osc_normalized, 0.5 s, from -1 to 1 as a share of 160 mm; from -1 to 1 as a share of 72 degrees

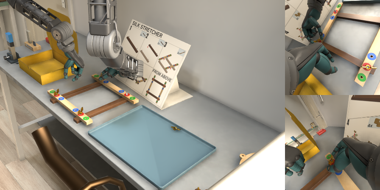R 143 51 848, -69 50 -52, 60 80 -3, 27, tips 13 17 124, 15 75 125, 7 43 68, -10 41 60. L -8 79 862, -40 15 -90, -85 31 43, 10, tips 15 -29 124, 16 -64 125, 6 -43 74, -10 -40 66. Base. Camera -451 -1297 1599, 45 74 -51, 85 -52 0

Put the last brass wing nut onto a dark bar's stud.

[0.010, -0.067, 0.119, -0.010, -0.010, -0.011, 0.58, 0.013, 0.035, 0.000, 0.000, -0.032, 0.000, -0.002, -0.001, 0.030, 0.000, -0.008, 0.028, 0.000, 0.000, 0.000, 0.000, 0.000, 0.000, 0.79, 0.000, 0.000, 0.000, 0.000, 0.000, 0.000, 0.000, 0.000, 0.000, 0.000, 0.000, 0.000, 0.000, 0.000, 0.000]
